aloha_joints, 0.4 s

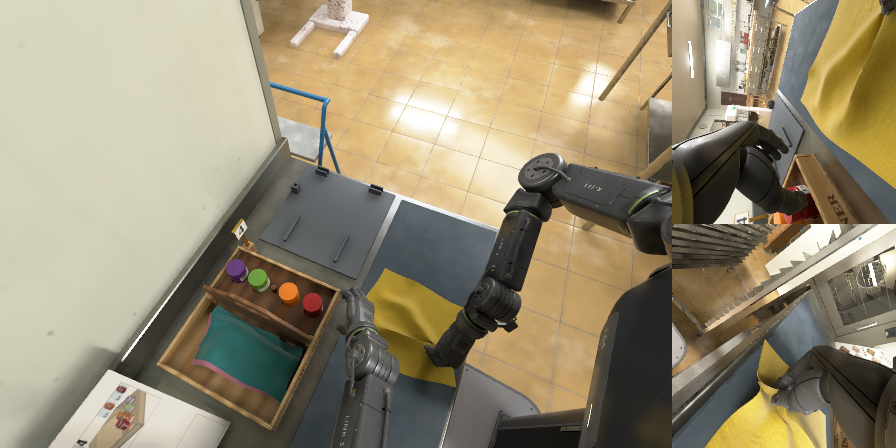R joints 47 42 -99 128 21 -45 0, 297 -5 21, 34 4 -94, -10 100 0, 0, tips 13 34 105, 19 44 106, 3 42 106, -11 38 103, -23 40 92. L joints 69 42 -97 111 31 -34 0, 510 41 102, 58 3 -82, -10 99 -3, 50, tips 12 -8 104, 18 -70 106, 3 -71 105, -11 -71 102, -23 -73 92. Torso joints 842. Base. Camera 391 239 857, 29 -44 -85, -86 -51 -3
[1.207, 0.730, -1.698, 1.942, 0.538, -0.596, -0.003, 0.62, 0.012, -0.008, 0.104, 0.018, -0.070, 0.106, 0.003, -0.071, 0.105, -0.011, -0.071, 0.102, -0.023, -0.073, 0.092, 0.828, 0.728, -1.733, 2.237, 0.363, -0.781, -0.004, 0.00, 0.013, 0.034, 0.105, 0.019, 0.044, 0.106, 0.003, 0.042, 0.106, -0.011, 0.038, 0.103, -0.023, 0.040, 0.092, 0.842, 0.000, 0.000, 0.000]

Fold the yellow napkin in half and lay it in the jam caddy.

[1.207, 0.730, -1.698, 1.943, 0.538, -0.596, -0.003, 0.61, 0.012, -0.008, 0.104, 0.018, -0.070, 0.106, 0.003, -0.071, 0.105, -0.011, -0.071, 0.102, -0.023, -0.073, 0.092, 0.836, 0.732, -1.729, 2.255, 0.372, -0.795, -0.002, 0.00, 0.015, 0.057, 0.096, 0.017, 0.031, 0.101, 0.004, 0.035, 0.103, -0.011, 0.038, 0.103, -0.023, 0.040, 0.092, 0.842, 0.000, 0.000, 0.000]
